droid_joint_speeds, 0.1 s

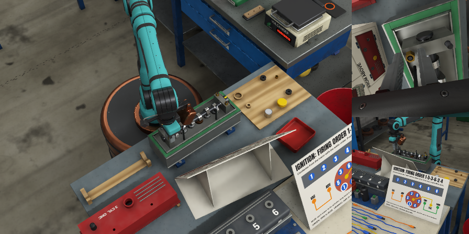R joints 25 -7 101 0 86 -107, 535 -220 165, 0 0 -100, -99 13 0, 23. Camera 1324 -681 1553, -49 31 -81, 61 79 -7

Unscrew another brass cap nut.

[0.00, 0.01, -0.01, 0.00, 0.01, 2.03, 0.79]
